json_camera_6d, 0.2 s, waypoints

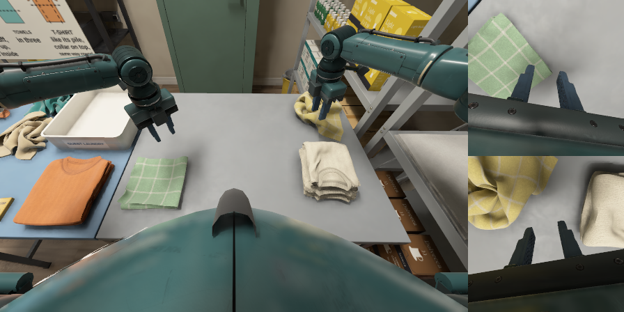R 276 -144 618, 13 60 79, 23 75 -62, 37. L -204 -66 556, 0 54 84, 77 -53 34, 36. Base. Head 0 53. Camera 1343, 0 -61 -79
{"right": {"position": [0.276, -0.144, 0.618], "rotation": [0.965, -0.260, 0.036, 0.226, 0.755, -0.616], "gripper": 0.037}, "left": {"position": [-0.204, -0.066, 0.556], "rotation": [-0.636, -0.651, 0.415, 0.772, -0.535, 0.344], "gripper": 0.036}, "base": [0.000, 0.000, 0.000], "head": [0.000, 0.919]}

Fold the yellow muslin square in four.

{"right": {"position": [0.304, -0.140, 0.622], "rotation": [0.984, -0.172, -0.035, 0.115, 0.781, -0.614], "gripper": 0.037}, "left": {"position": [-0.204, -0.066, 0.556], "rotation": [-0.636, -0.651, 0.415, 0.772, -0.535, 0.344], "gripper": 0.036}, "base": [0.000, 0.000, 0.000], "head": [0.000, 0.918]}
